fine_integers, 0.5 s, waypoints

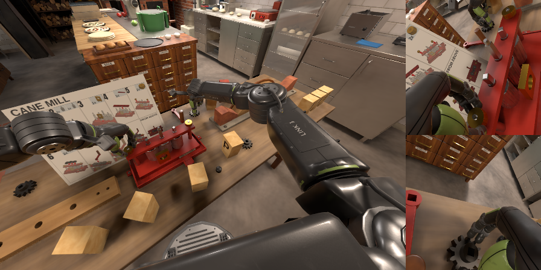R 706 -112 826, 0 -1 -100, 99 -15 0, 44, tips 15 17 124, 23 76 125, 6 76 125, -10 40 66, -21 39 60. L 419 170 936, 1 0 -100, -90 44 -1, 22, tips 15 -27 125, 24 -64 125, 6 -65 125, -10 -40 66, -21 -39 59. Base. Camera 99 -17 1318, 64 -15 -76, -23 -97 0
70585,-11228,82642,23822,20421,-63,4395,1487,1746,12449,2341,7637,12546,581,7645,12512,-990,4001,6622,-2133,3905,5989,41930,16997,93572,-16624,26603,-89,2250,1517,-2714,12452,2389,-6410,12535,601,-6517,12531,-977,-4018,6551,-2110,-3931,5901,0,0,0

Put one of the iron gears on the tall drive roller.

70558,-11216,82662,23819,20423,-64,4352,1513,1743,12426,2337,7641,12544,578,7646,12513,-993,4006,6603,-2110,3905,6002,41925,17010,93602,-16619,26602,-98,313,2010,-7053,10262,2066,-4071,11624,482,-4365,11492,-972,-4011,6025,-2038,-4000,5414,-1,-20,-3
